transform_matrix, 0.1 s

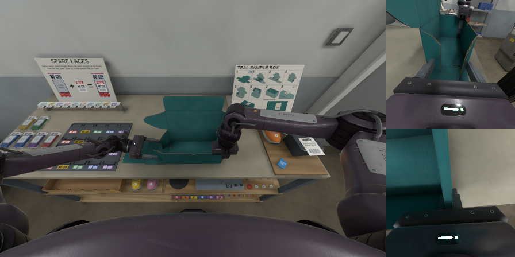R 411 -137 894, -1 0 -100, 1 -100 0, 9. L 452 186 908, 2 -97 -25, -100 -2 0, 80. Base. Head 0 52. Camera 129 2 1494, 61 0 -79, 0 -100 0
right matrix: 1.000 0.008 -0.008 0.411 0.008 -1.000 0.000 -0.137 -0.008 0.000 -1.000 0.894; gripper: 0.009
left matrix: 0.008 -1.000 0.017 0.452 -0.254 -0.019 -0.967 0.186 0.967 0.003 -0.254 0.908; gripper: 0.080
base: 0.000 0.000 0.000
head: -0.001 0.908

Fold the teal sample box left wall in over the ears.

right matrix: 1.000 0.016 -0.019 0.409 0.016 -1.000 0.000 -0.138 -0.019 0.000 -1.000 0.889; gripper: 0.005
left matrix: 0.006 -1.000 0.023 0.460 -0.256 -0.023 -0.966 0.165 0.967 0.000 -0.256 0.903
